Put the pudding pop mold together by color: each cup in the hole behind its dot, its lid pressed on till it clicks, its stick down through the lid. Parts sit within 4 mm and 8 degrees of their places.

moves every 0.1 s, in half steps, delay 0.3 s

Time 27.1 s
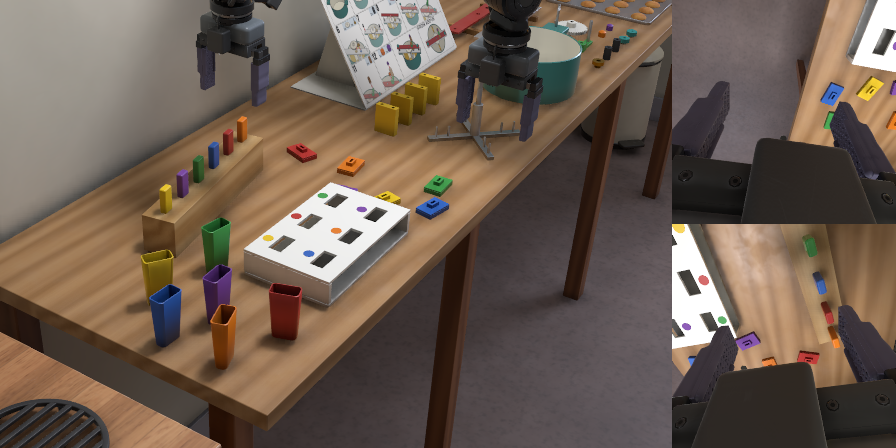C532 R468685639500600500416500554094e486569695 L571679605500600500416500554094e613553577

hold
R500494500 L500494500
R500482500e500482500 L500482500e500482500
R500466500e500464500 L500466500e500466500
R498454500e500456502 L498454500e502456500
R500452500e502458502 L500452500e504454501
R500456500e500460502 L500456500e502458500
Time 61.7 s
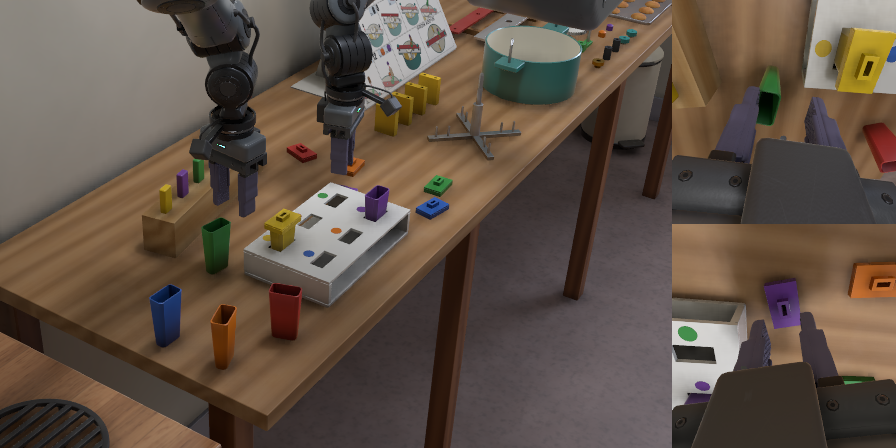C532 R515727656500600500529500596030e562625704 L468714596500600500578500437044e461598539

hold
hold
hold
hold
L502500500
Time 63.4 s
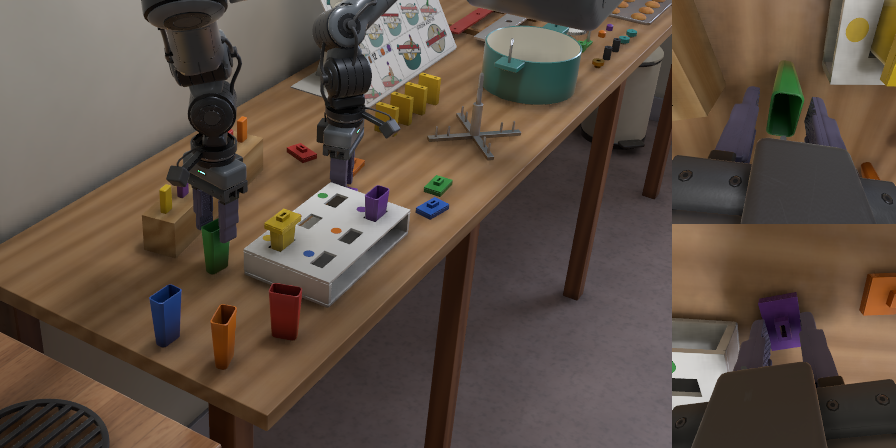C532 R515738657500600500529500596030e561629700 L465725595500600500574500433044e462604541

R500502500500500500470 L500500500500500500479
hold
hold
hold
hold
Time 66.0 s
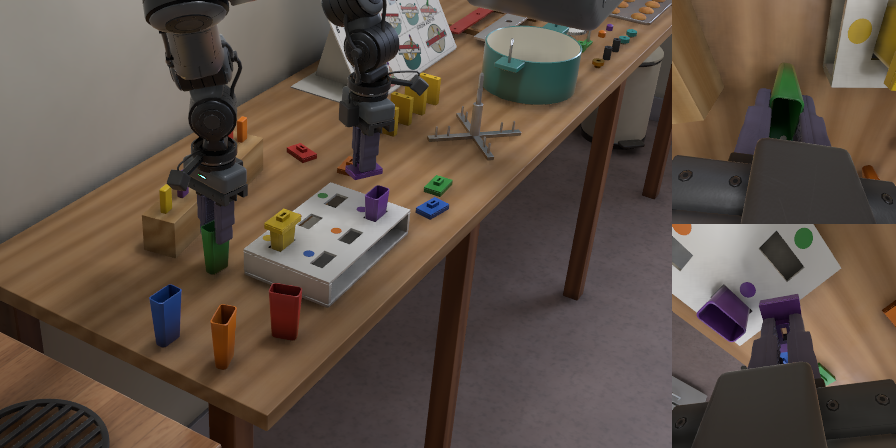C532 R524714633500600500447500585012e548618697 L465726595500600500574500433025e462604541

R512484468500466500500
R512486468500468500500e470482474
R509490475500474498500e470476476
R507492483500482498500e477478481
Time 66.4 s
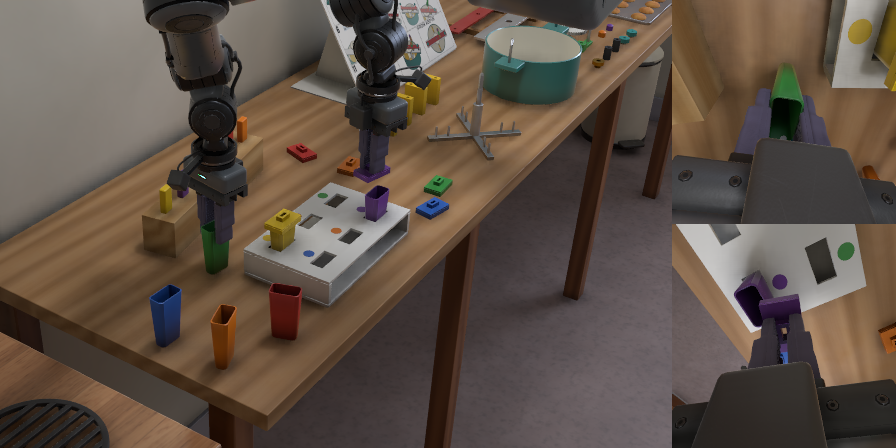C532 R528710625499600500424499565012e542614692 L465726595500600500574500433025e462604541

R506496491500490500500
R501498496
hold
hold
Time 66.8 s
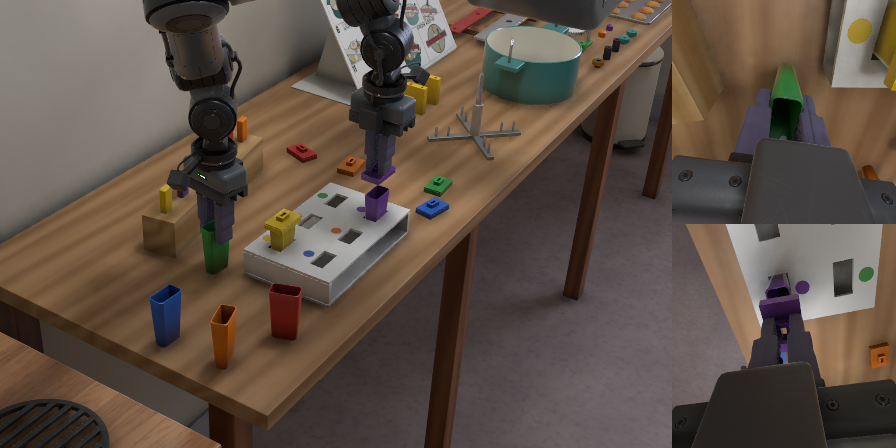C532 R529708621500600500415500553012e537610688 L465726595500600500574500433025e462604541

R500516502499502506500
R500530502500502510500
R502526500500500512500
R500516498500500512500
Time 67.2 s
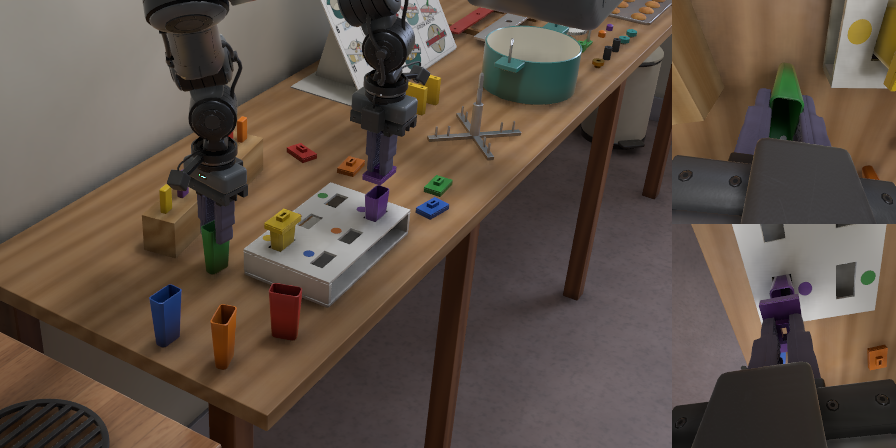C532 R529708621499600500415499553012e537611688 L465726595500600500574500433025e462604541

R502514500500500512500
R504512501499500514500
R504508501
R500504500
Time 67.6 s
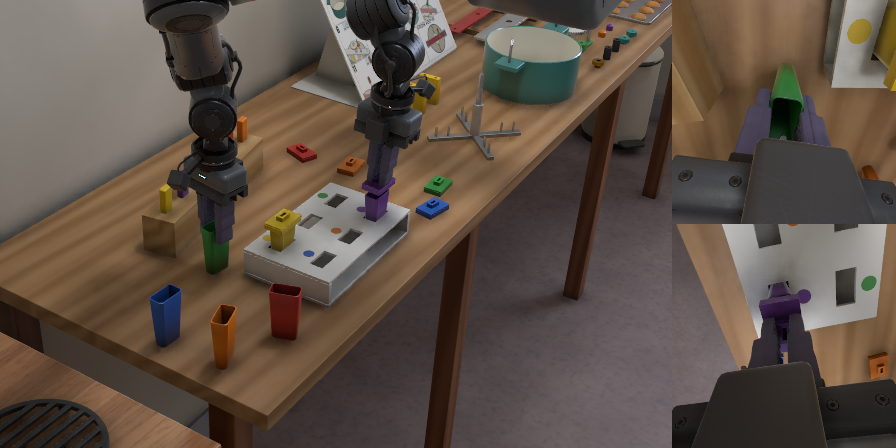C532 R529714621489599500416490553012e539614689 L465726595500600500574500433025e462604541

R496502499
R494502499
R494500499
R496500499
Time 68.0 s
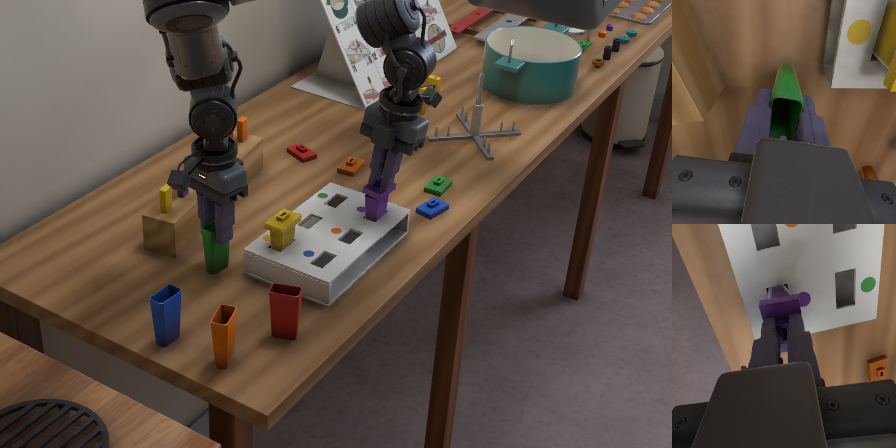C532 R530715621485599500416487553012e540615689 L465726595500600500574500433025e462604541

R496502499500500498500
R496502499499500494500
R498504500500500488500
R500504500501500484500
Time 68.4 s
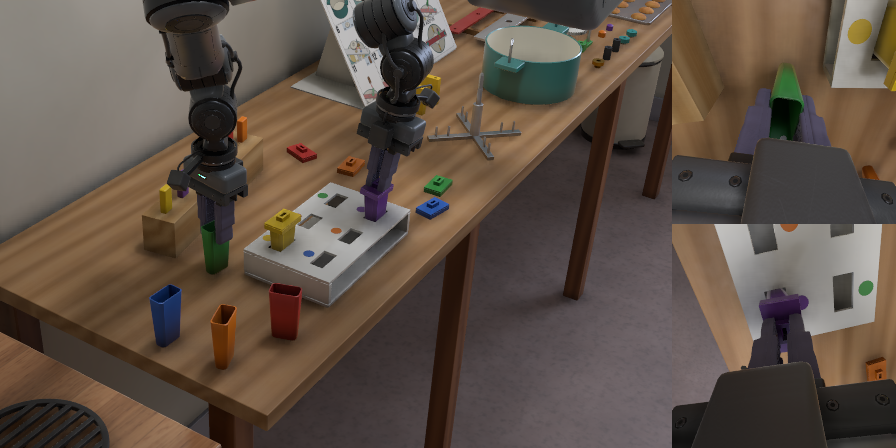C532 R529715621485599500416488553012e540615689 L465726595500600500574500433025e462604541

R500504498499500484500
R502506500501500486500
R504512503
R502518500
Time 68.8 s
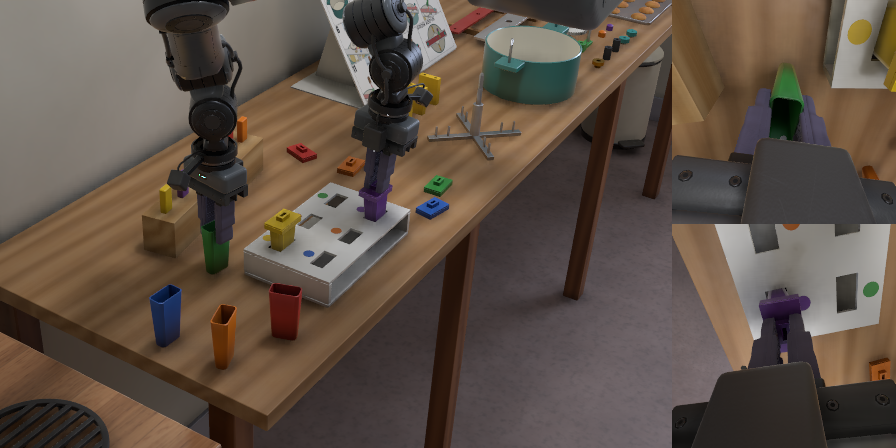C532 R528716620495600500415496553012e539615687 L465726595500600500574500433025e462604541

R502524502e501506496
R502528502
R502530502
hold
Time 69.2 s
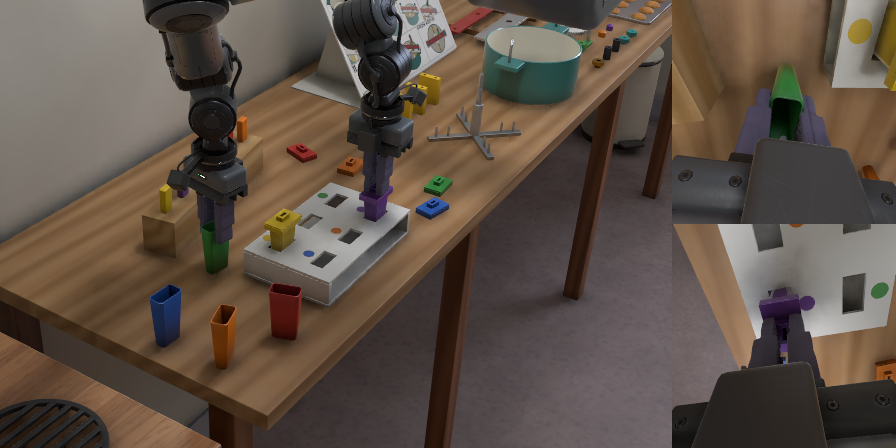C532 R528717620500600500415500553012e538615686 L465726595500600500574500433025e462604541

hold
R502516502
R502504502500502500518 L502496498
R502500502 L507482503
L516462513
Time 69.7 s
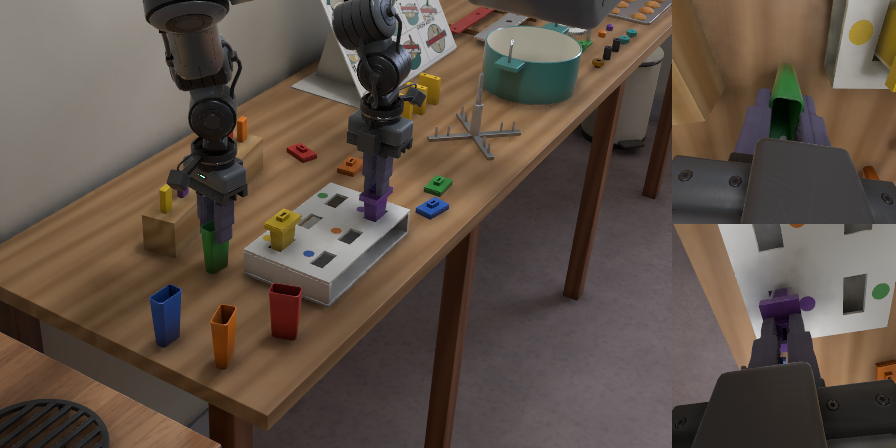C532 R528717620500600500415500553012e538615686 L465726595500600500574500433025e462604541

L534446527500496500500
L552438538500494500500e494472521
L564446549500494500500e497478536
R502498502 L571462552500492500500e504494552
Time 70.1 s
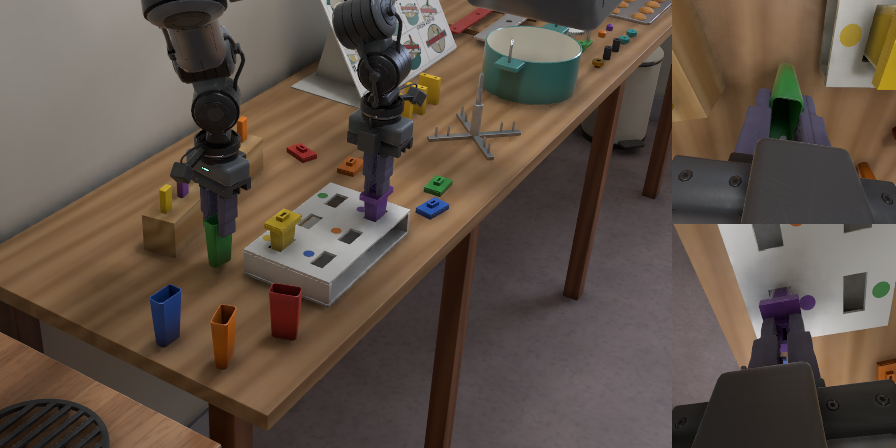C532 R529717621500600500416500554017e538615686 L467720597500600500574500433025e461601541

R510486510500498500500 L579480558500492500500
R518474524 L580496560500492500500
R535488551500498500500 L582504562500492500500
R551510575500498500500e548488568 L582504562500492500500
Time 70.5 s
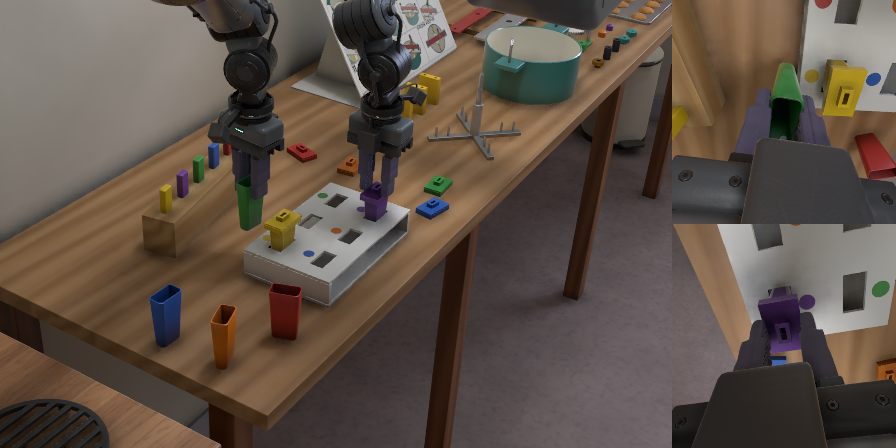C532 R529717621500600500415500553030e539615688 L482709608500600501578501438025e462599552

R559524585500498500500e561490575 L582504562500492500500
R559528585500496500500e572494573 L577504555500492500500
R560530583500496500500 L561502544500494500500
R558530582e599504568 L543502531500496500500
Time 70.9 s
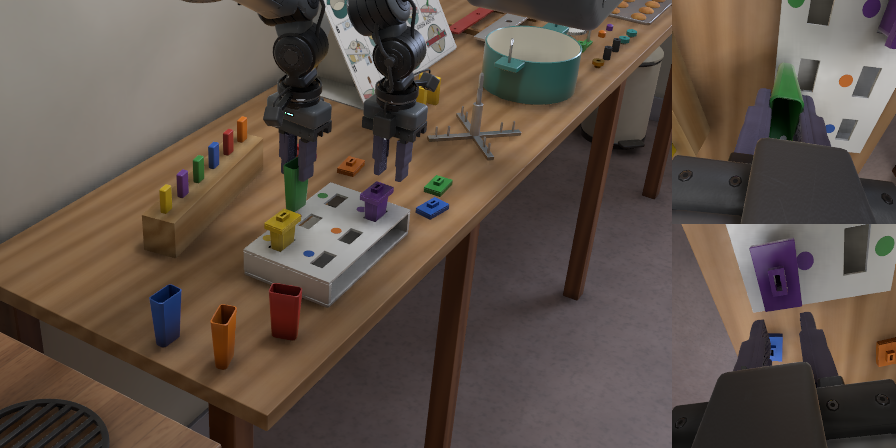C532 R538716634500600500415500552030e548612701 L501710622500600501582501443025e469605568

R558530582500498500500e620512564 L521502516
R556530580500496500500e616504553
R545524564e589494537 L498500500
R530516544500498502500e563496520
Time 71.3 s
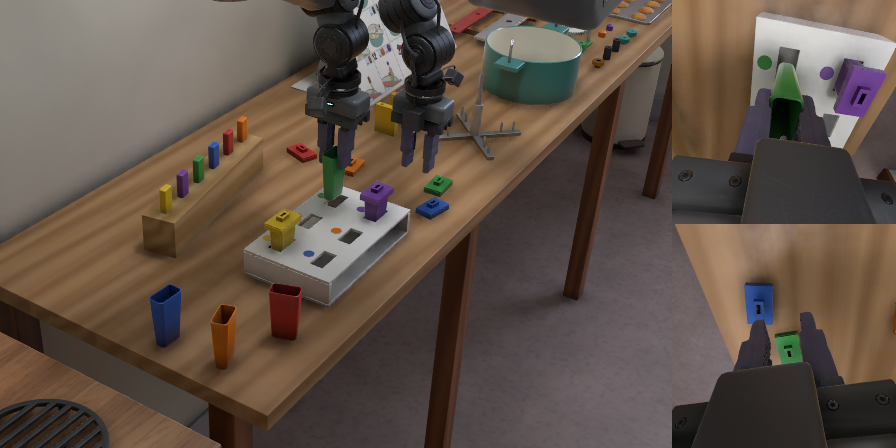C532 R551722653500600500413500550030e571613716 L513710631499600501584501446025e474608577

R516508523e539500509
hold
hold
hold
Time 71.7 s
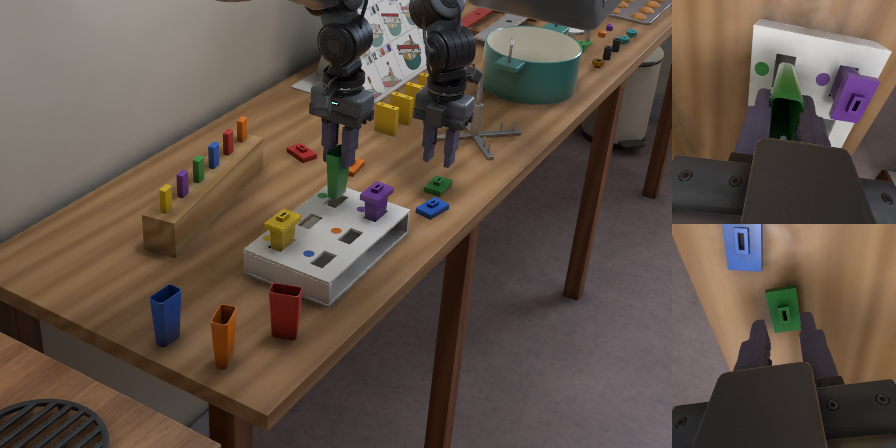C532 R560727665500600500412500548030e586612722 L513710631499600501584501446025e474608577

L500508500500498500500
R500504500 L500516500
R500524500500502498500 L500528500500498498500
R500542498500506498500 L500536502
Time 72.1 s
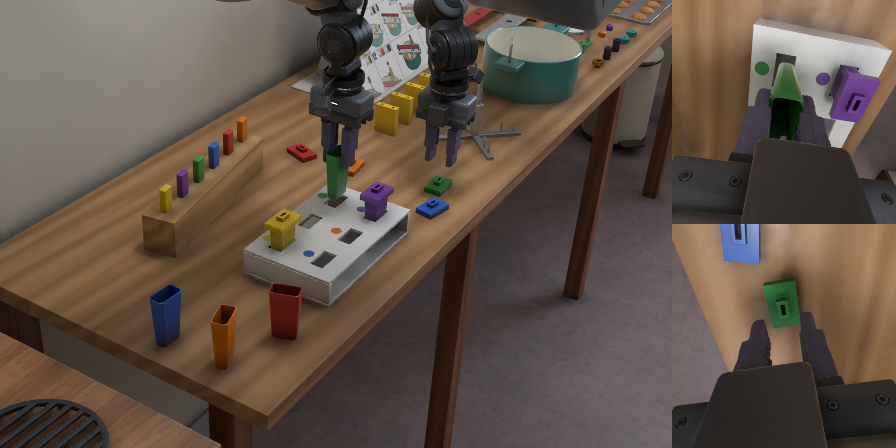C532 R560727666499600500412500548030e586612722 L513710631499600501584501446025e474609577

R498544498 L498540500
R502538500 L502540500e513516509
R500528500 L500532500
R500518500 L500522500
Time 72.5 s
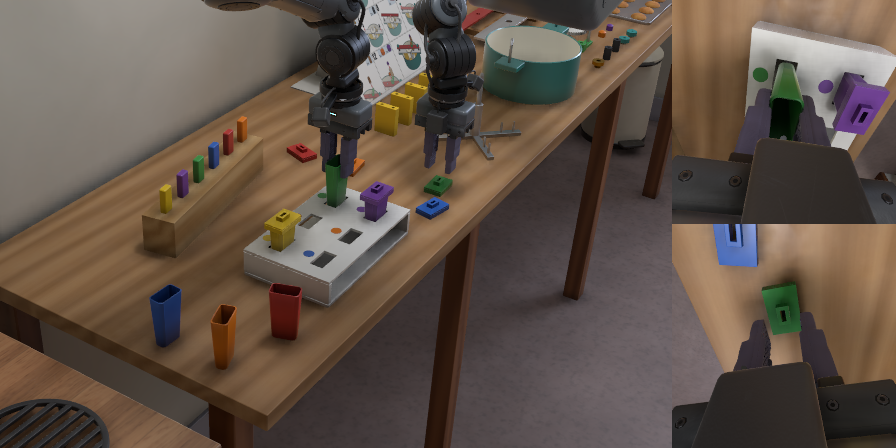C532 R560733665501600500414500550030e585616720 L512717631500600500585500447025e476613577

R500508500 L500512500
hold
hold
R500502500500500500470 L500500498500500500519
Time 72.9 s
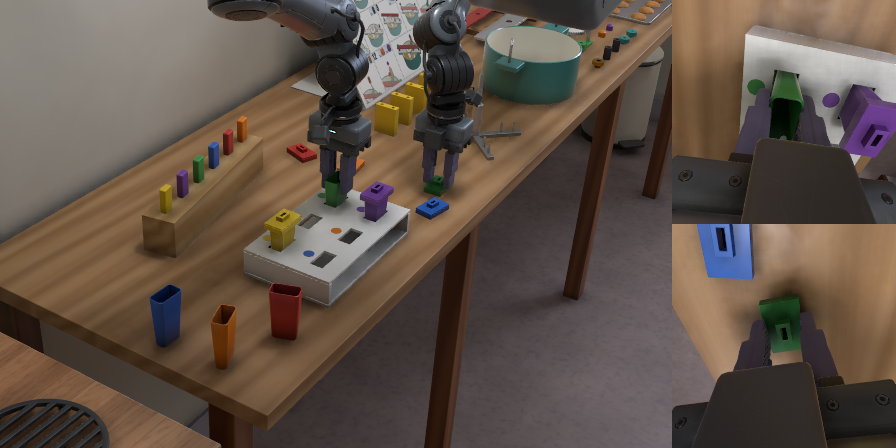C532 R560739665500600500414500550030e584618718 L512724631500600501585500447025e478615578

hold
hold
hold
hold
hold
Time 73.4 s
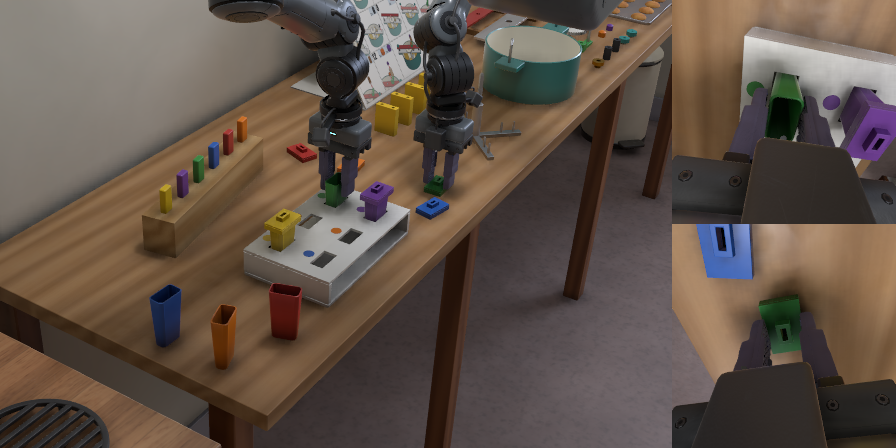C532 R560739666500600500414500550026e584618718 L513724631500600501585500447044e478615578

hold
hold
R493484493 L500480500
R481466484 L499458496500502500500
R455456469e459490492 L490448476500512500500
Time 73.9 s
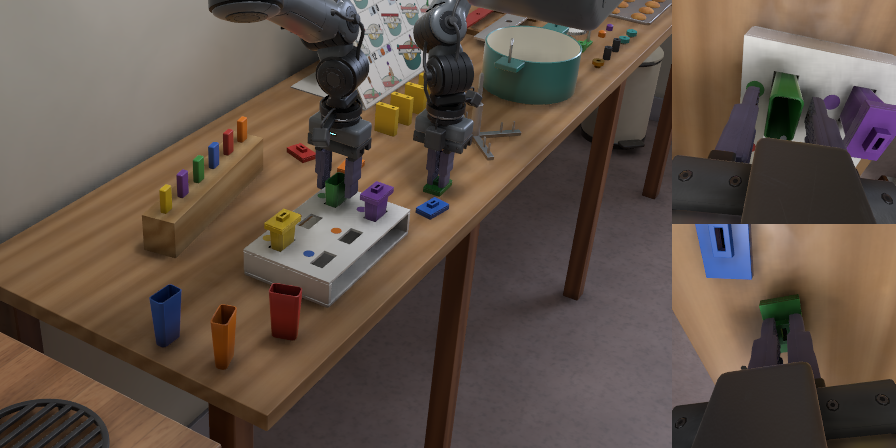C532 R560739666500600500414500550012e584618718 L513724631500600501585500447044e478615578

R435454455500502500500e433494479 L487452451500522500500
R427454445 L482472433498530500500
R427454445 L484492426498534500500
R427452445 L484500426500534500500
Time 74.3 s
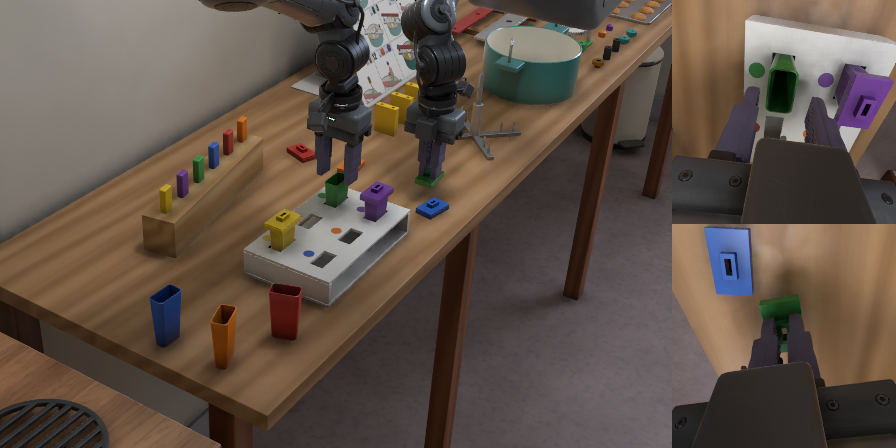C532 R551730659500600500414500551012e576617716 L511713625500600501580501440044e472609573

R425454447 L482502423500534500500e474480444
R427454447500502500500 L480504425500534500500e478478445
R427456445 L482502425500534500500e480478443
R425460445 L482502423500534500500
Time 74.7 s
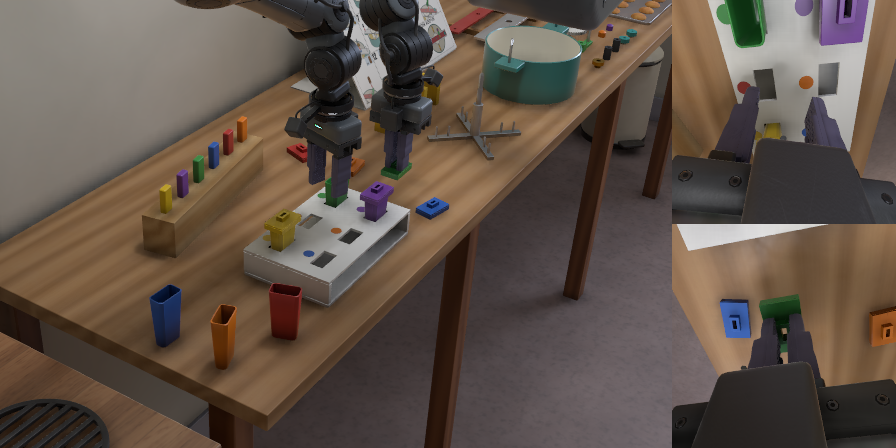C532 R534719647500600500414500551012e560616708 L507713608500600500561500421044e466604561

R427464447 L482502423500534500500e488494424
R441474456500502500500e448484453 L482502425500534500500e496508406
R461484470e460478466 L482502425498534500500e501512400
R480492486e477484481 L482504425498536500500e507506401
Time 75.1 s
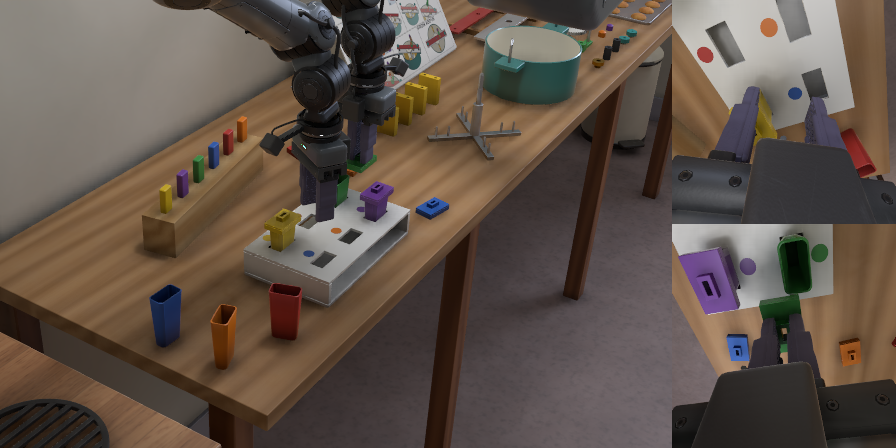C532 R518710635500600500415500552012e546614697 L503713591500600501538501408044e462601546

R494496497 L482504425500536500500e511500400
L484502426500534500500e517498399
L482502425500534500500e526498397
L482502425500534500500e531494400
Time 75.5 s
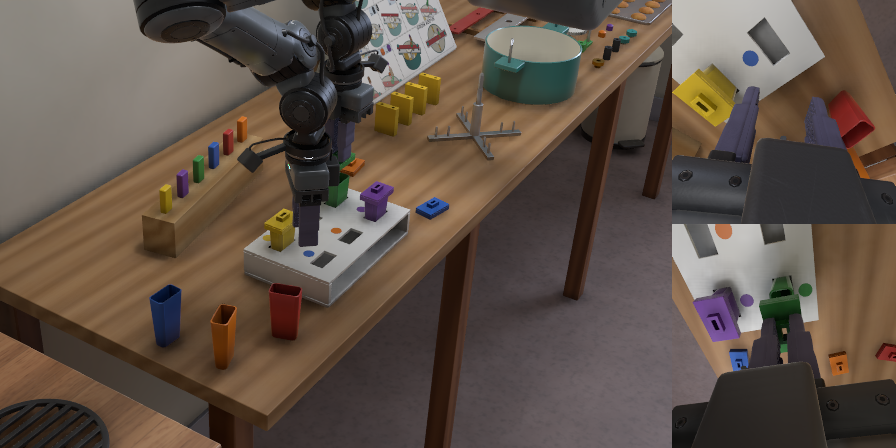C532 R512707631500600500415500553012e540610692 L499714574500600500512500401044e463602523

L483502428500534500500e536492407
L486502444500528500500
L489502461500518500500
L494500480500510500500
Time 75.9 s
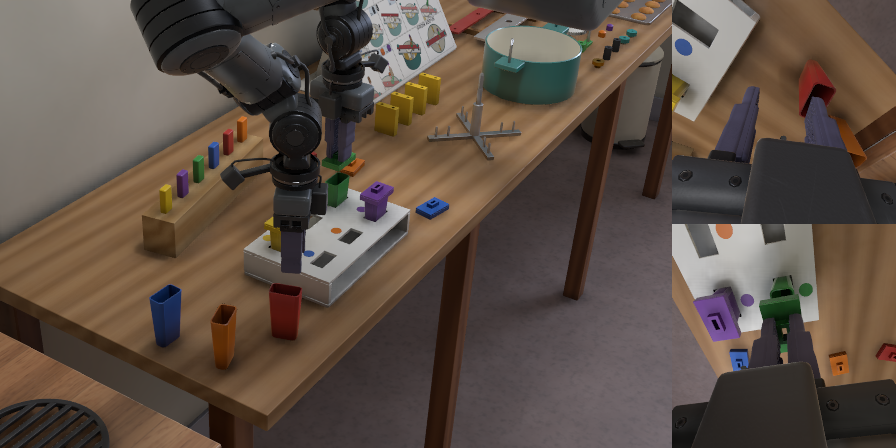C532 R513708631500600500415500553012e540610693 L495714558500600500486500401044e470601501

hold
hold
hold
R500516500501500504500 L500522500
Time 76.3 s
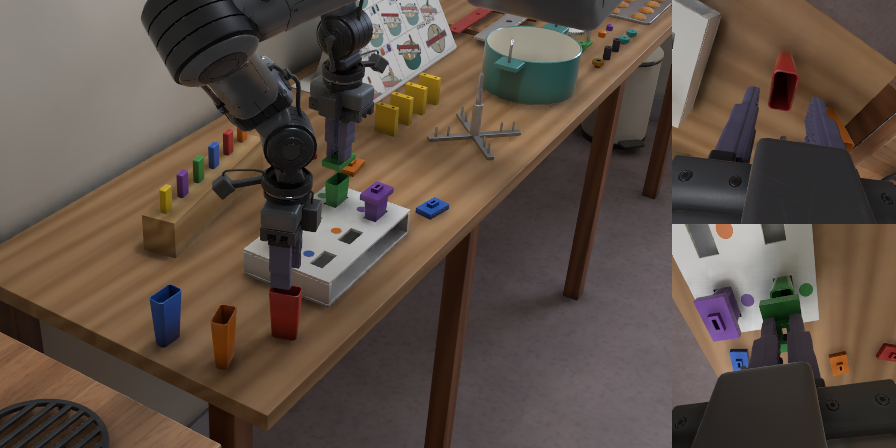C532 R513708631500600500415500553012e540610693 L493714552500600500477500403044e472599496

R500530502500502510500 L500544502
R504528503500502512500 L502546502
R502516502500500512500 L500538500
R502514498499500514500 L498526500
R504514499499500514500 L500516500
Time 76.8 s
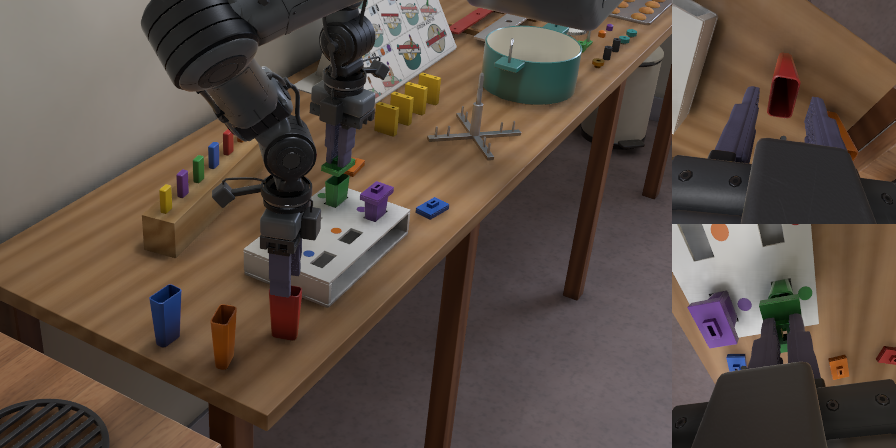C532 R513712631495600500416496554012e542613693 L493720553500600499477500403044e472603498

R502508500 L500508500
R500504500 L500504500500500502478
R498502500
R496500499
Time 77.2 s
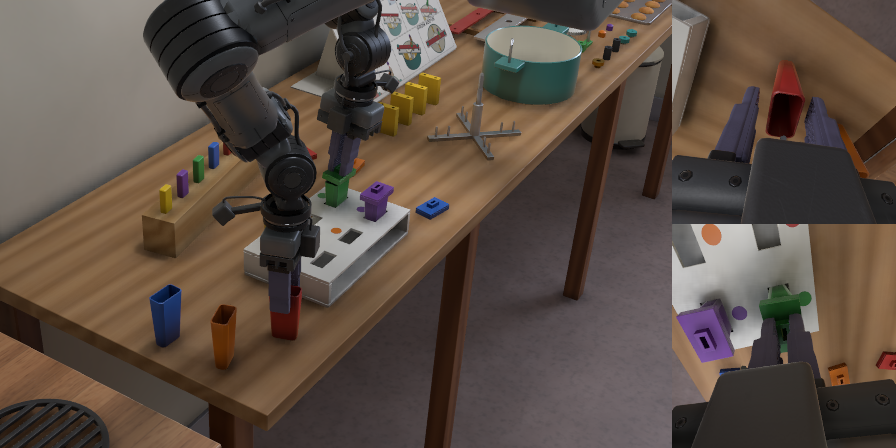C532 R513715631486599500416488554012e545615695 L493725553500600500477500403044e472605500

R494500499500500502500
R494500499500500500500
R498502500501500496500
R498502500501500494500
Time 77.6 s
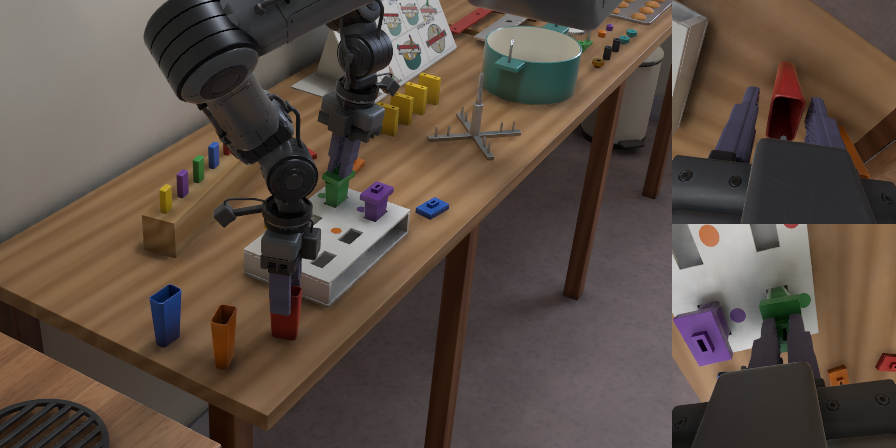C532 R513715631485599500416488553012e545615695 L493726553499600499477499403040e472606500

R498504500500500488500
R498508500499500482500
R500508502501500484500
R502512502502500488500
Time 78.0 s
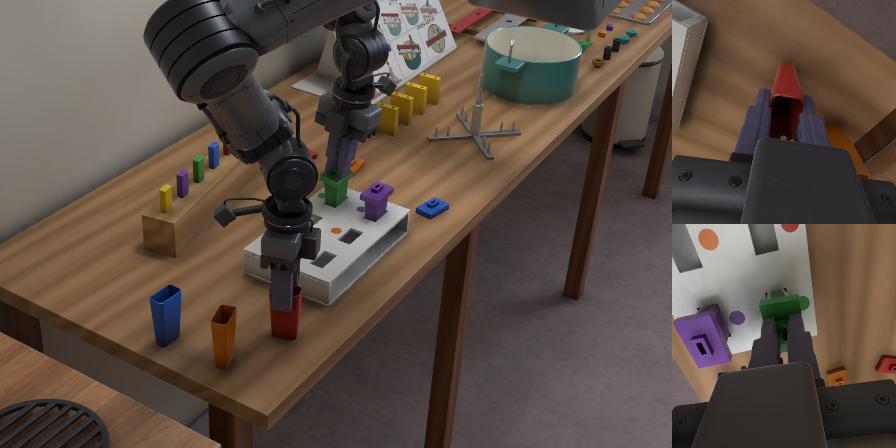C532 R512715631489599500416490553012e543615693 L493726553499600499477499403025e472606500

R504520503
R503528505
R503536505
R503542505
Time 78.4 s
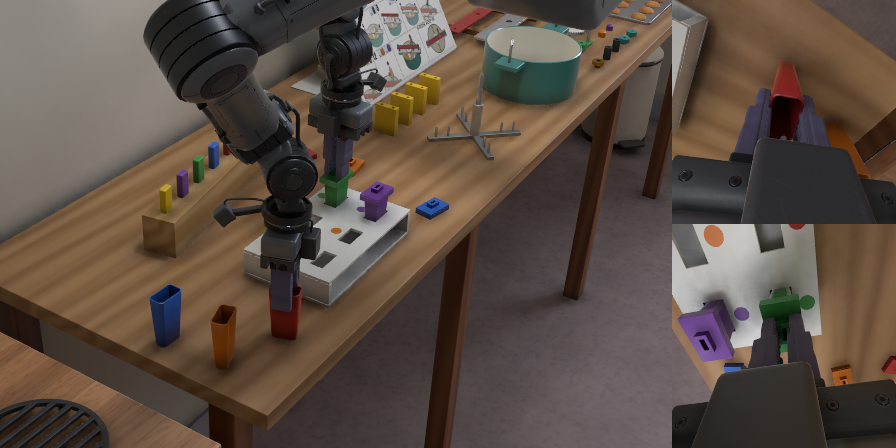C532 R512716630500600499415501553012e542615691 L493726553499600499477499403025e472606500

R503542505
R501500496500500500500
hold
hold
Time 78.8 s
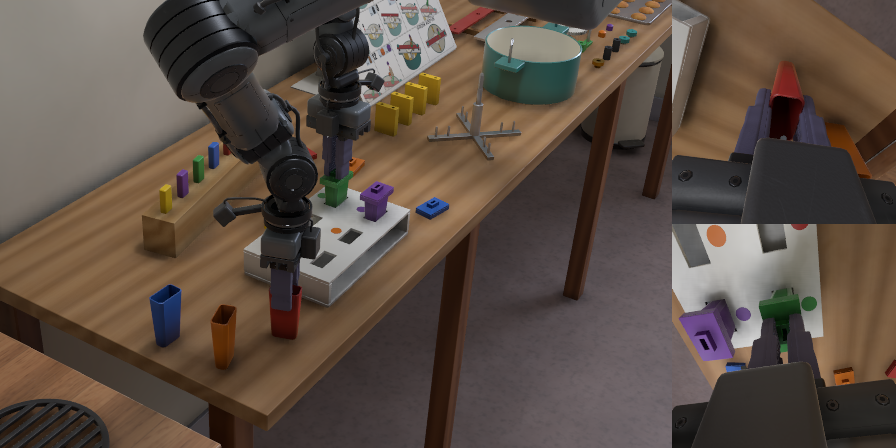C532 R512716630501600496415503553012e542616692 L493726553499600499477499403025e472606500

hold
hold
R500482502
R502466502502500500500
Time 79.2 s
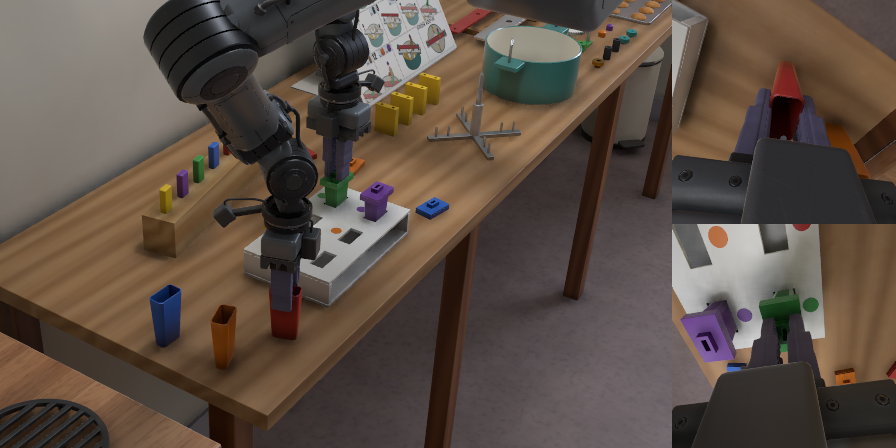C532 R512716630501600497415502553012e542616691 L493726553499600499477499403025e472606500

R501462506504500501500
R501466506506500501500
R501478504
hold
